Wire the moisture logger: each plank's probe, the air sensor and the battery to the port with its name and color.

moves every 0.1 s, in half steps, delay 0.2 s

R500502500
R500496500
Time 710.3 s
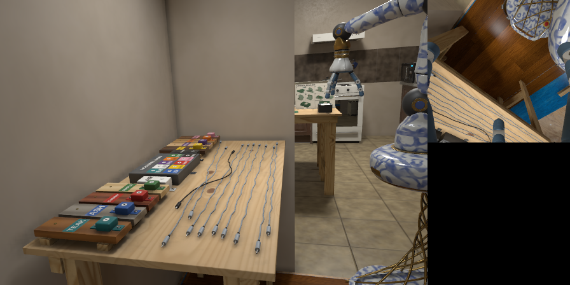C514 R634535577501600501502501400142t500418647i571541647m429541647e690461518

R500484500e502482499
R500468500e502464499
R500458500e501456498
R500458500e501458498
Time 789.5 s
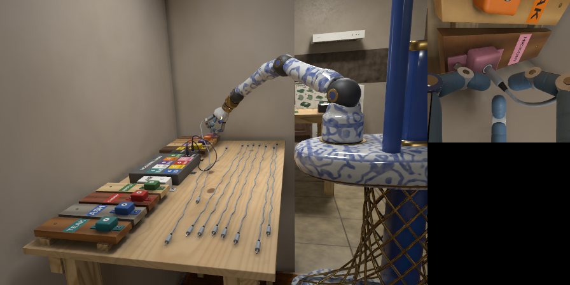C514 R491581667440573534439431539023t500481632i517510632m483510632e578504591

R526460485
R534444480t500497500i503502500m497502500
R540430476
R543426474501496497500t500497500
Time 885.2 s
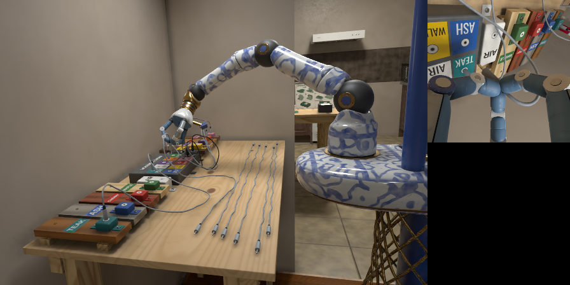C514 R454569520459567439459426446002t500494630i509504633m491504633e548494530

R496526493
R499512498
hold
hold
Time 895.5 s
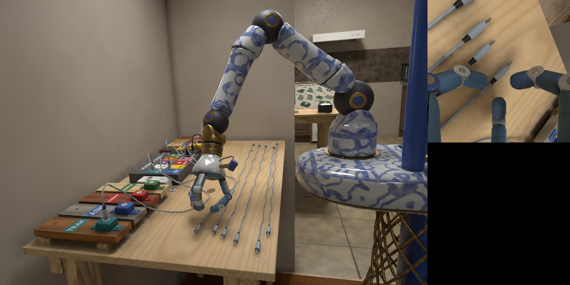C514 R488592429482584449405472489030t500477633i520512633m480512632e541476487

hold
hold
R488514503500494500500t500503500i498499500m502499500
R477526504500486500500t500504498i496498498m504498498
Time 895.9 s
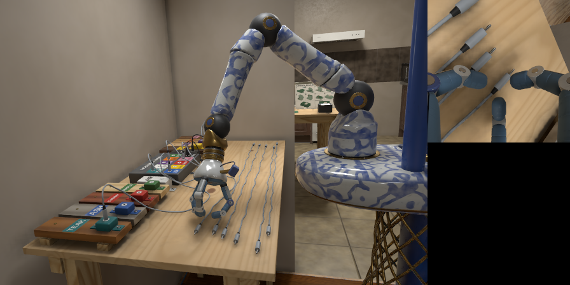C514 R488594427482584449404473490030t500477633i520512633m480512632e540478486

R475530505501486502500t500512493i486491490m514491490
R483526503501490502500t500501499i498498499m502498499
R491522501t500508496i489493493m511493493
R497520499t500496504i505503505m495503505
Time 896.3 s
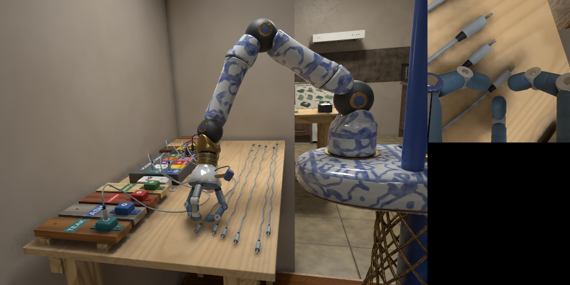C514 R484599428486584448405473482013t500485629i512507628m488507628e535484485

R500514500
Rm492505506
Rt500494503m494503504
Rt500494503m494503503
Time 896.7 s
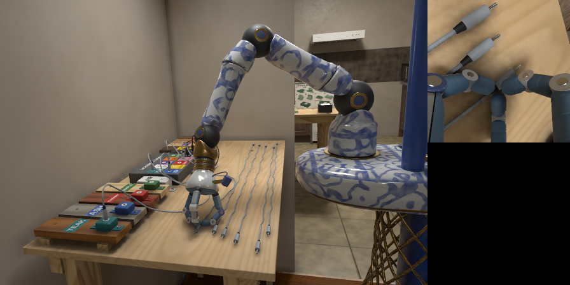C514 R483601428486584447406473481013t500485630i513507630m488507630e534485485

Rt500501502i498499500m499500502
Rt500504501i496498500m502498501
hold
Rt500505500i496498500m503496500
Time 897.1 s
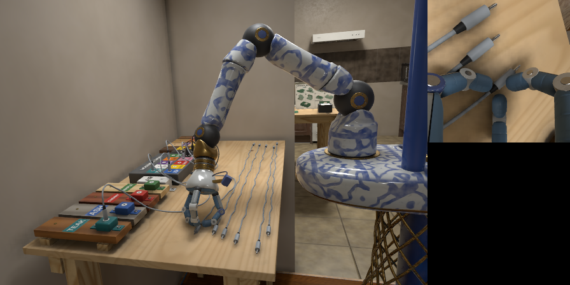C514 R483601428487584448406473481018t500484632i515509632m486510632e534485485

Ri496498500m503496500
Rt500504500i496498500m503496500
Rt500499500i501500500m503497500
Rm504497500
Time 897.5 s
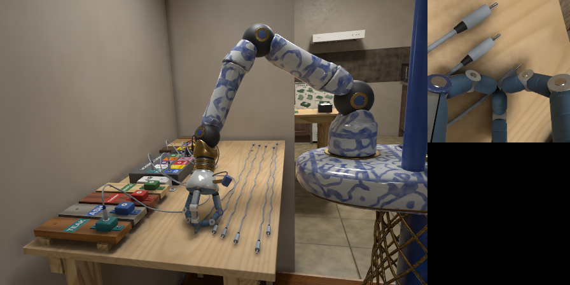C514 R483601428486584448406473481009t500489632i511507632m490507632e534485485

Rt500501499i499499499m501499499
Rt500503499i495498498m502498498
Rt500504498i494497497m503497496
R500506500t500505498m504496496
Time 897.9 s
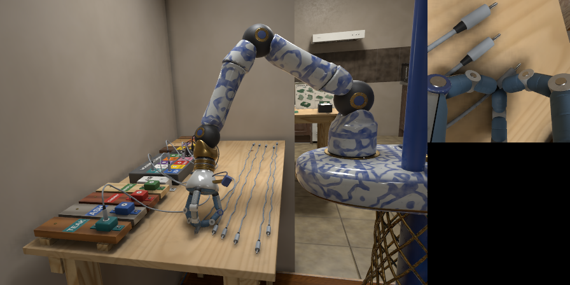C514 R483601428486584448406473481007t500489632i512506632m492506633e534485485

Rm505496495
R500500500i498499500m505495495
R500494500t500505497i497498499m505495495
R500488500i499499500m505496496
